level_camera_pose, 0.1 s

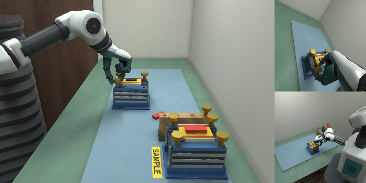R -74 276 716, 0 100 0, 73 -1 68, 14, tips 17 26 124, 15 67 125, 7 45 70, -10 42 62, -21 40 56. Base. Camera 398, -1 41 91, 100 1 0
R481569429500600500573499568014t500500500i500500500m500500500r500500500l500500500 B500500500

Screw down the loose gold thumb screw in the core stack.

R482569429t488501500i510499500m500500499
